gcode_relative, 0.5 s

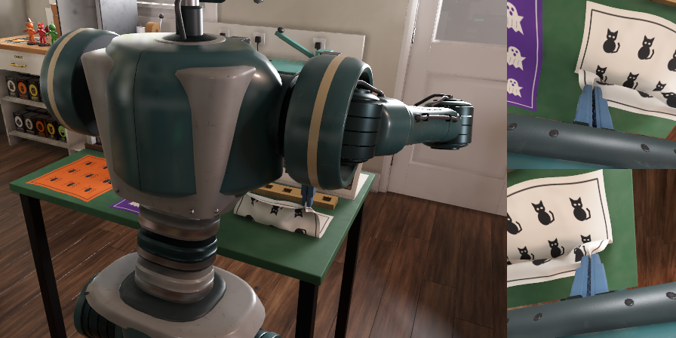R 421 -73 95, -2 0 -100, 1 -100 0, 2. L 422 97 97, 0 0 -100, 1 -100 0, 2. Base. Camera -526 -364 634, 82 38 -42, 43 -90 2

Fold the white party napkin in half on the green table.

T1 G91 G1 X33.5 Y-0.2 Z-10.4 A0.0 B11.8 C-0.2 S0.0
T2 G91 G1 X32.6 Y-0.4 Z-9.5 A-0.2 B11.9 C0.0 S0.0
